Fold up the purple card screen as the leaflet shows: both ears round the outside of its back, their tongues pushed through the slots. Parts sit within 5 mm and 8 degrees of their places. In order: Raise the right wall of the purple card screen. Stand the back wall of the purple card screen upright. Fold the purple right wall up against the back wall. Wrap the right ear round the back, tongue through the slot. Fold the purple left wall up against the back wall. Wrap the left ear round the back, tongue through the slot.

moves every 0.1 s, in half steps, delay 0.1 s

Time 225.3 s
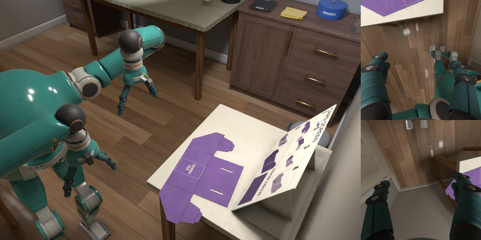C543 R433676382500600500572500570126t500425646i512574647m488574647e373630339 L461665457500600500428500431126t500575645i512426647m488426647e473638524

hold
R500494500e504508498 L500494500
R500480500e508512499 L500480502e496480504
R498462502498500498500e510504503 L498464502498500498500e493462505
R498448502e507490507 L498450502e487444509
R498442502e507480511 L498444502e481432512
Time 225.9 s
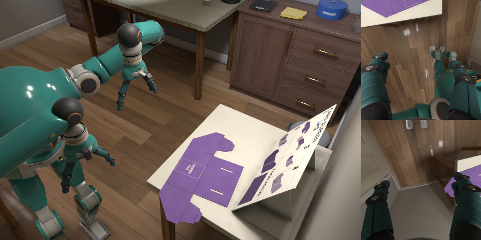C543 R433668382501600499572500570126t500425646i512574647m488574647e375630340 L461657457501600499428500431126t500575645i512426647m488426647e471630525

R500452500e503478512 L500454502500500500500e478434514
R500456500498500500500e499472514 L500456500e476430516
R500458500e497470514 L500458500e470424517
R498464502e495474514 L500462500e466422519
R500468500e494480516 L500464500e458414518
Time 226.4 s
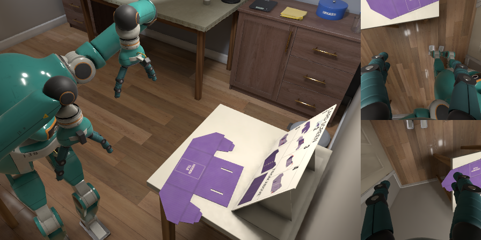C543 R433655383501600498572500569126t500425646i512574647m488574647e375623343 L461645457501600499428500431126t500575645i512426647m488426647e463610529

R502478498502500502500e494486518 L502474498e452406515
R502496496504500502500e494502516 L504490496502500502500e459418508
R502508496e499512508 L502504496e482460500
hold
R500502500
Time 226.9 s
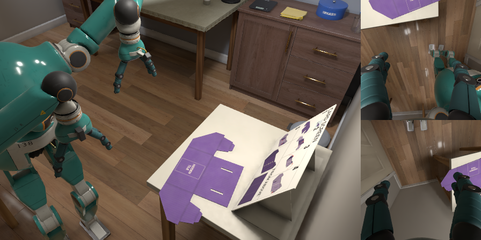C543 R434654382500600500572500570126t500425646i512574647m488574647e374623346 L461643457499600501428500431126t500575645i512426647m488426647e455593530

hold
hold
L500498500 B501501501
B504505505
B509511510
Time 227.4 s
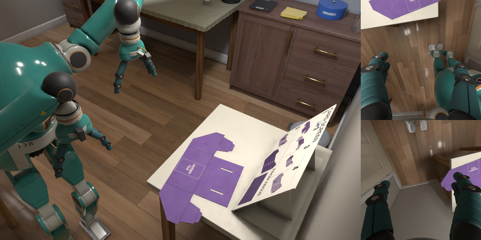C543 R434653382500600500572500570126t500425646i512574647m488574647e374623346 L461642457500600500428500430126t500575645i512426647m488426647e456594531

R506500503500500502500 B513517516
B517522520
B520525524
R500498500 B523529527
B525532530
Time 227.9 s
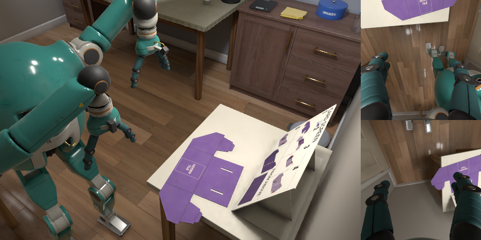C543 R456653391500600500566500575126t500425646i512574647m488574647e400622351 L477642468500600500434500425126t500575645i512426647m488426647e465594541

B527535532
B528536534
B528537534
B528537534
B527536533
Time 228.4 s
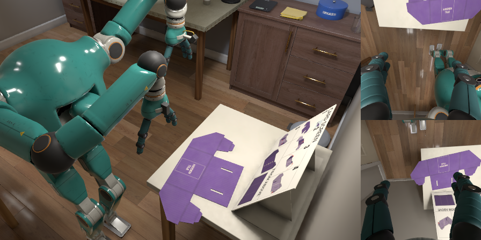C543 R485653407500600500557500582126t500425646i512574647m488574647e430622359 L497642486500600500443500418126t500575645i512426647m488426647e475594555

B526533532
B524531530
B522528526
B519524522
B515519518
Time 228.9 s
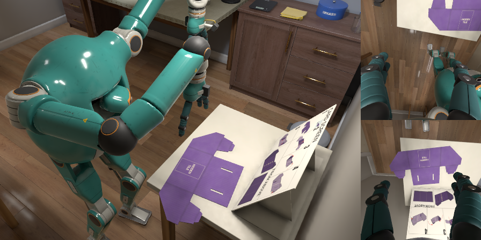C543 R513653427500600500546501589126t500425646i512574647m488574647e467622374 L516642507500600500454499411126t500575645i512426647m488426647e487594575

B511515514
R496498498 B507509509
B503504504
hold
hold
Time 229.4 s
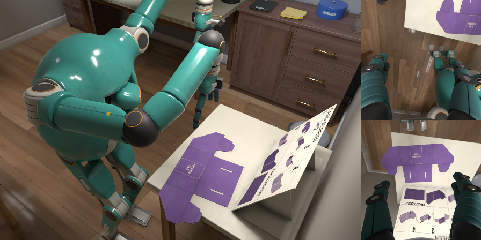C543 R519653432500600500544501590126t500425646i512574647m488574647e475622378 L519642512500600500456500410126t500575645i512426647m488426647e488594579

hold
hold
hold
L502500500498498500500
L504500498496494502500
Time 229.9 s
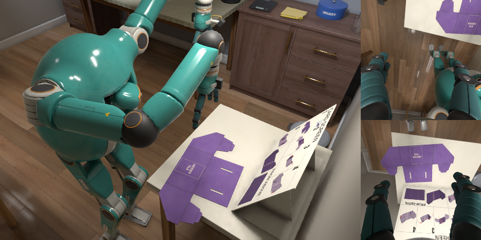C543 R519653432500600500544500590126t500425646i512574647m488574647e475622378 L519642512500600499457499410126t500575645i512426647m488426647e488595579

L510502499492490503500
L516504498487484505500e507522511
L521506496483478508500e509528513
L527508493479472512500e515538516
L531510489476468514500e520548516
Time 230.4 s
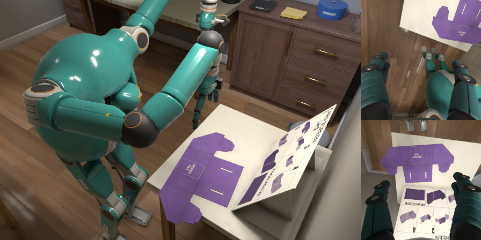C543 R519653432500600500544500590126t500425646i512574647m488574647e475623378 L524643510494599485474484405126t500575645i512426647m488426647e491601582

L536514486474466517500e527556513
L540520478473464523500e535562508
L543526470473462527500e540566500
L542528458475464532500e547570491
L541534448478464536500e552566479
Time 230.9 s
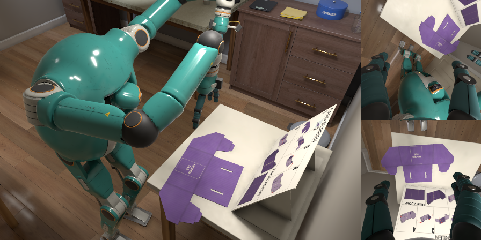C543 R519653432500600500544500590126t500425646i512574647m488574647e475622378 L534649503482589458513460409126t500575645i512426647m488426647e501619583

Re500502500 L541536434482466538500e556564467
L536538421486470541500e559558456
L529542410492472541500e560554446
L520542400498476540500e561544432
L511546391504478541500e560536422
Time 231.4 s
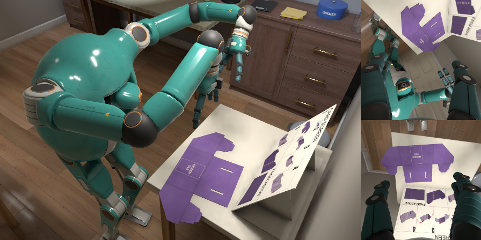C543 R519653432500600500544501590126t500425646i512574647m488574647e475623378 L543660479464573442553465422126t500575645i512426647m488426647e518635570

L504540386510482537500e555522413
L494538385515484534500e552514407
L484534382519486530500e544504404
L477532387522486524500e536494403
L475526393522486518500e528484404
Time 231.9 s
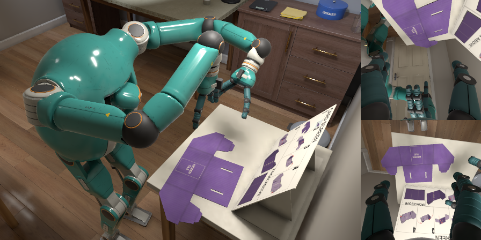C543 R519653432500600500544501590126t500425646i512574647m488574647e475623378 L540670448450568447570496429126t500575645i512426647m488426647e532638543

L472526403525488513500e521480408
L469524412525488509500e515478413
L470514421521488506500e508474422
L471504429516488504500e503472430
L472502439514490501500e500476442
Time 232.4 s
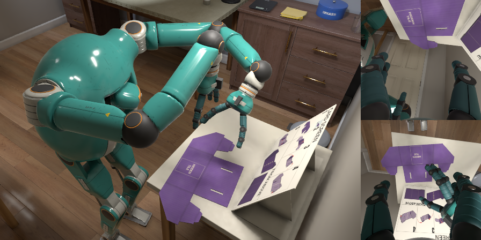C543 R519653432500600500544500590126t500425646i512574647m488574647e475623378 L532675425448574456577517438126t500575645i512426647m488426647e535631520

L477500451510492499500e497478453
L484500464506494499500e497484468
L488498479504496500500e498488480
L493502491e499498490
hold
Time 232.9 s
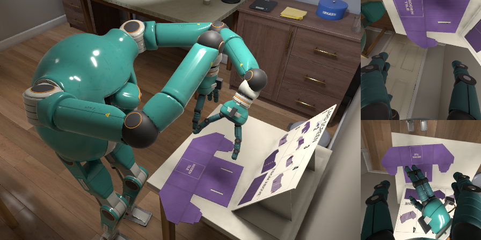C543 R519653432500600500544500590126t500425646i512574647m488574647e475623378 L528675416450576459579521443126t500575645i512426647m488426647e535628512

hold
hold
hold
hold
R498500500498498500500
R496500500498494498500
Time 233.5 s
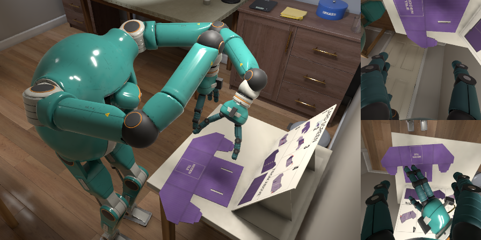C543 R519653432500600500544501590126t500425646i512574647m488574647e475622378 L528675416450576459579521443126t500575645i512426647m488426647e535628512

R494500501496488496500
R492498499494484495500
R488498499492482495500
R486500501491478493500
R482500500489472491500
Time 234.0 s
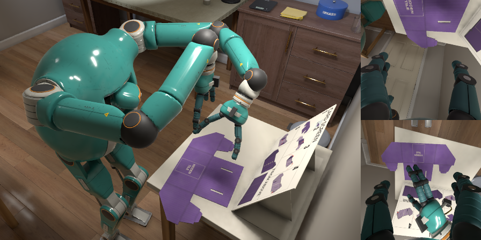C543 R517653432504600495531504595126t500425646i512574647m488574647e474622377 L528675416450576459579521443126t500575645i512426647m488426647e535628512

R480498500487468491500
R478500500485466492500
R476500498481462492500
R472500497479458490500
R470500497479454490500
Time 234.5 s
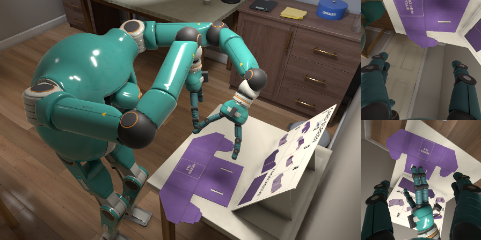C543 R511653431517597483500517599126t500425646i512574647m488574647e473620375 L528675416450576459579521443126t500575645i512426647m488426647e535628512

R468502495477452490500e489484487
R467504491473452489500
R468510477471456489500
R479520448474474483500
R497536409481504474500
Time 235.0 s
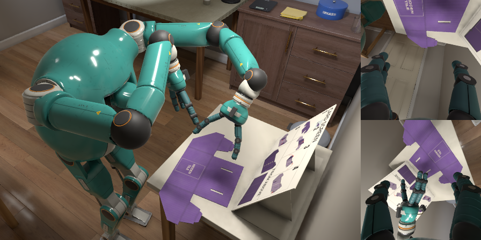C543 R503654427537588472464542583126t500425646i512574647m488574647e469618369 L528675416450576459579521443126t500575645i512426647m488426647e535628512

R512550383493528465500
R527554388510532463500
R547550416524518464500
R563536452528498465500 L500500500
R571518473526484464500
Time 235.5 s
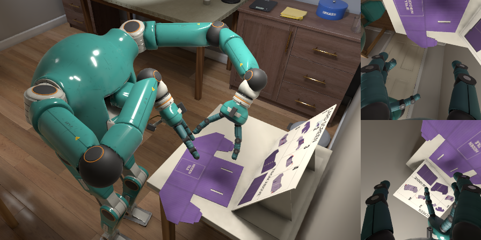C543 R511667401558575469493543590126t500425646i512574647m488574647e450631348 L528675416450576459580521443126t500575645i512426647m488426647e535628512

R570502479520478464500e438550459
R565490476512474463500e437548465
R557482470504472460500e433542469
R548476463496472459500e429536471
R534476459488472459500e428532475
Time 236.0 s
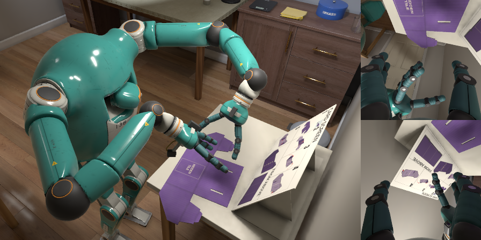C543 R529665394584553493485536592126t500425646i512574647m488574647e433642338 L528675416450576459580521443126t500575645i512426647m488426647e534628512

R522476458482470460500e428526477
R510480461476470463500e428522481
R495484465469470465500e429520487
R483488470465470468500e427512489
R474502477462468474500
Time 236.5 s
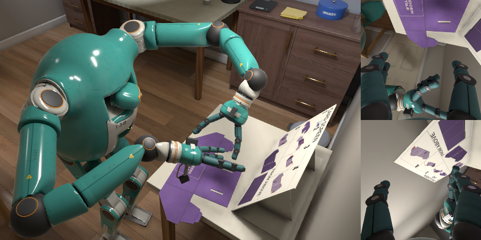C543 R532659384597522511478561576126t500425646i512574647m488574647e414647333 L528675416450576459580521443126t500575645i512426647m488426647e535628512

R465510484458466476500
R457520492458466480500
R450530497457466486500
R444536500457464490500
R438546502457462492500
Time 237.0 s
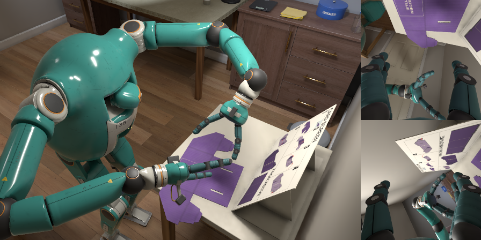C543 R521664382593513535473589537126t500425646i512574647m488574647e397645332 L528675416450576459579521443126t500575645i512426647m488426647e535628512

R435552503458462496500
R431556505460462500500
R427558505462464502500
R426560500465464505500
R424558498469464507500e471482505
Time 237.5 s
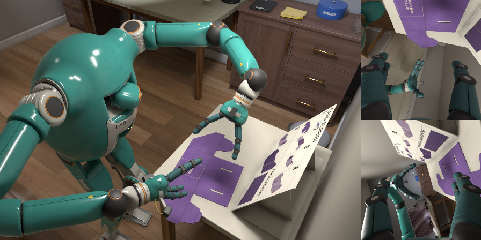C543 R504677383579527555471595495126t500425646i512574647m488574647e388641333 L528675416450576459579521443126t500575645i512426647m488426647e535628512

R426554496473466509500e471486505
R428552495475470511500
R433548491477472510500
R437542492481474510500
R443534492485476511500e490488503
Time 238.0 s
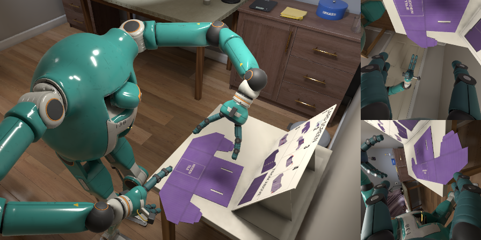C543 R481694382556550566471587459126t500425646i512574647m488574647e380635335 L528675416450576459579521443126t500575645i512426647m488426647e535628512

R449528491487480509500e492490503
R457524492489482509500e490494503
R467516493491486507500
R474512495493490505500
R484514498
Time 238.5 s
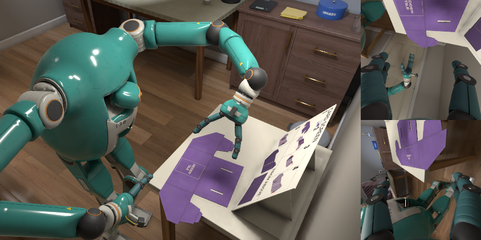C543 R469701379540561568472579446126t500425646i512574647m488574647e378633335 L528674416450576459580521443126t500575645i512426647m488426647e534627512

R496502498498498502500
hold
hold
R503510506t500501500i500499500m500499500 L505504492t500498500i500502500m500502500
R509522511t500510500i500490500m500490500 L507508487t500490500i500510500m500510500
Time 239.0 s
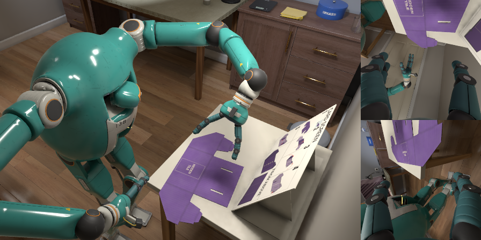C543 R468702379538562568472578444126t500425646i512574647m488574647e378633335 L528675416450576459579521443126t500575645i512426647m488426647e534628511

R511526511t500512500i500488500m500488500 L510510483t500488500i500512500m500512500
R511526509t500511499i500489499m500489499 L510508483t500489500i500511500m500511500
R511526509t500508499i500490499m500490499 L508508485t500492500i500511500m500511500
R511528509t500506500i500489500m500489500 L510508485t500494500i500511500m500511500
R509528507t500506500i500488500m500488500 L510510485t500495500i500511500m500511500
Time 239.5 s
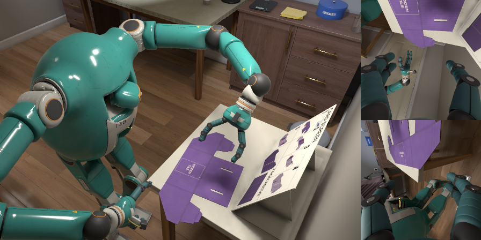C543 R470708382538562568472578444103t500439645i512559647m488559647e380640335 L530677412450576459579521443103t500561646i512441647m488441647e534629506

R510528505t500506500i500487500m500487500 L510510485t500494500i500511500m500511500
R510526505t500507500i500488500m500488500 L508510485t500493500i500511500m500511500
R509526507t500508500i500488500m500488500 L510508485t500492500i500511500m500511500
R509528507t500509500i500488500m500488500 L510508485t500492500i500512500m500512500
R509530507t500509500i500488500m500488500 L508508483t500491500i500512500m500512500
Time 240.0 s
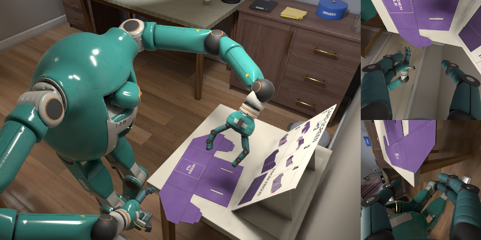C543 R473717384538562568472578444072t500450646i512539647m488539647e384649335 L533680407450576459579521443073t500550646i512460647m488460647e532631500

R509528507t500509500i500489500m500489500 L508510483t500491500i500512500m500512500
R508526505t500509500i500495500m500495500 L510510485t500491500i500512500m500512500
R508526505t500512500i500496500m500496500 L510508485t500489500i500507500m500507500
R510524505t500512500 L510508485t500488500i500506500m500506500
R506516503t500502500i500497500m500497500 L508508485t500487500i500504500m500504500
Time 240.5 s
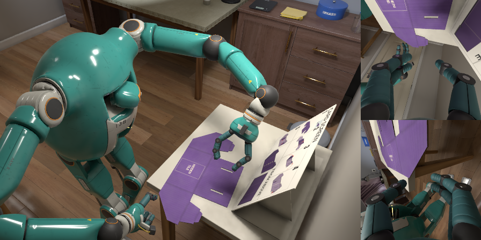C543 R476724386538562568472578444045t500466646i512528647m488528647e387656336 L535682403450576459579521443043t500535646i512475647m488475647e530633493

R502506502t500508498i500491498m500491498 L507508487t500497499i500502499m500502499
Rt500503500i500498500m500498500 Lt500493498i500507498m500507498
Rt500511498i500494499m500494499 L502502496t500495500i500501500m500501500
R500500500t500501501i500504501m500504501 Lt500493498i500503499m500503499
Lt500487496i500508497m500508497
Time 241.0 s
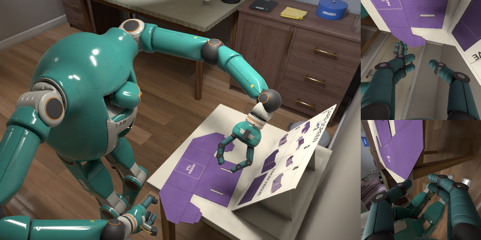C543 R476725386538562568472578444029t500476645i512521646m488521646e387657336 L537684400450576459579521443026t500524645i512481646m488481646e529634490

Lt500499501i500498501m500498501
Lt500503502
Rt500499500
hold
R504500502t500501500i500499500m500499500
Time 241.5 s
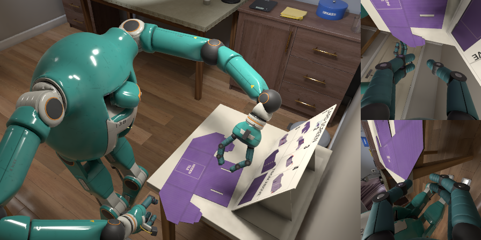C543 R476725386538562568472578444035t500473646i512526647m488526647e387657336 L537684400450576459579521443026t500522645i512479647m488479647e529634490

R523498510t500501500
R542496518502500498500t500505500i500496500m500496500
R546498519t500501500i500499500m500499500
R537500514t500506498i500496499m500496499
R525500509t500504500i500497500m500497500
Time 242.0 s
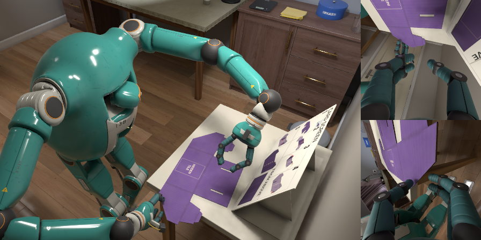C543 R484725390539561569473579445030t500476646i512523647m488523647e394661336 L537684400450576459580521443026t500522645i512479647m488479647e529634490

R516500506t500504500i500490500m500490500
R508500503t500503501i500496501m500496501
Rt500504500i500495500m500495500
Rt500505500i500496500m500496500
Rt500503499i500496499m500496499
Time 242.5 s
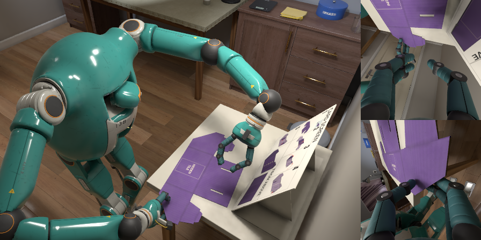C543 R488725391539561569473579445016t500483645i512516647m488516647e396662336 L537684400450576459579521443026t500522646i512479647m488479647e529634490

Rt500510496i500491497m500491497
Rt500504500i500495500m500495500
Rt500497501
Rt500498501i500501501m500502501
Rt500508496i500495497m500495497
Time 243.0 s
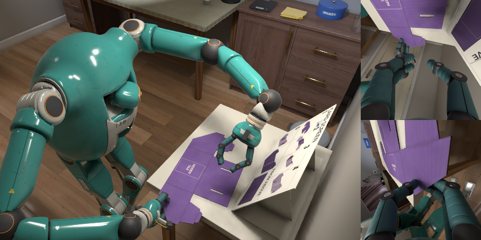C543 R487725391539561569473579445007t500486645i512510647m488509646e396662336 L537684400450576459579521443026t500522645i512479647m488479647e529634490

Rt500519492i500487494m500487494
Rt500519492i500487494m500487494
Ri500487494m500488495
Rt500516492i500486494m500487494
Rt500517491i500485493m500486493
Rt500518491
Rm500485493
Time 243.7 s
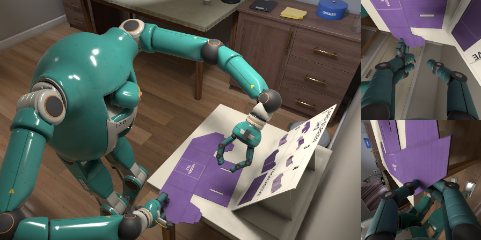C543 R488725391539561569473579445000t500490644i512508645m488507645e396662336 L537684401450576459579521443026t500522645i512479647m488479647e529634490

R500500498498500500500
R498496500493500491500
R496490500490500481500
R492484501487500473500
R489482505481500466500i500484492m500487494
R489480507480502462500
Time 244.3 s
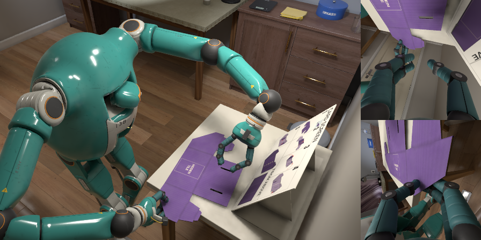C543 R486722391551559563488577437000t500491644i512508646m488505645e389659336 L537684400450576459579521443026t500522645i512479647m488479647e529634490

R487482509480502462500
R485486509480502462500
R487488509482502462500
R487490507483502468500
R489494505487502475500
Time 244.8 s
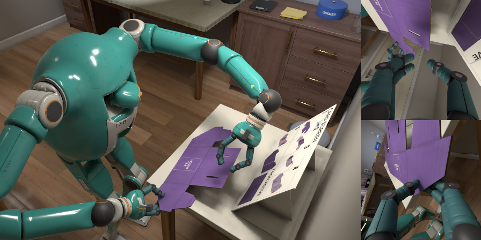C543 R483717393571547552512565425000t500491644i512508646m488505645e378659338 L537684400450576459579521443026t500522646i512479647m488479647e529634490

R496496504492500483500
R498500502497500494500e496504500
hold
hold
hold
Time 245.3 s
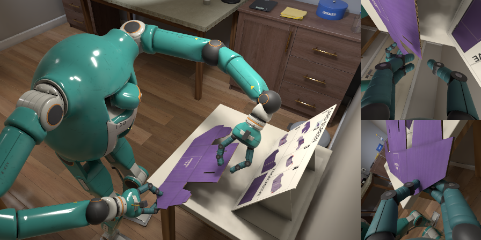C543 R483717393575544550516561422000t500491644i512508646m488505645e375660339 L537683400450576459579521443026t500522646i512479647m488479647e530635490

hold
hold
hold
Ri500483492m500489495
R498502500
hold
